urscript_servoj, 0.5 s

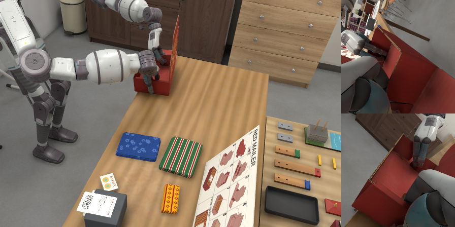R joints 61 34 -53 79 84 -66 -71, 731 -121 28, 15 1 -99, -8 100 0, 7, tips 24 38 152, 29 61 154, 6 69 151. L joints 39 33 -32 98 60 -56 -74, 713 126 38, 55 0 -84, 0 100 0, 2, tips 15 -43 152, 25 -66 155, 7 -65 152. Torso joints 524. Base. Camera 1075 -1407 1050, -14 73 -66, 97 25 8
servoj([1.0649, 0.5953, -0.9314, 1.3868, 1.4675, -1.1541, -1.2396]) # right
rq_move(241) # right
set_thumb([0.024, 0.038, 0.152]) # right
set_index([0.029, 0.061, 0.154]) # right
set_middle([0.006, 0.069, 0.151]) # right
servoj([0.6828, 0.5767, -0.5650, 1.7189, 1.0412, -0.9696, -1.2879]) # left
rq_move(251) # left
set_thumb([0.015, -0.043, 0.152]) # left
set_index([0.025, -0.066, 0.155]) # left
set_middle([0.007, -0.065, 0.152]) # left
set_torso([0.524])
set_base([0.000, 0.000, 0.0000])

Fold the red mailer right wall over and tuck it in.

servoj([1.0783, 0.5784, -0.9417, 1.3504, 1.4785, -1.1876, -1.2521]) # right
rq_move(255) # right
set_thumb([0.023, 0.066, 0.142]) # right
set_index([0.028, 0.039, 0.144]) # right
servoj([0.7061, 0.5784, -0.5618, 1.7380, 1.0406, -1.0210, -1.2249]) # left
rq_move(203) # left
set_thumb([0.021, -0.035, 0.153]) # left
set_index([0.027, -0.079, 0.154]) # left
set_middle([0.006, -0.079, 0.154]) # left
set_base([0.000, 0.000, -0.0001])
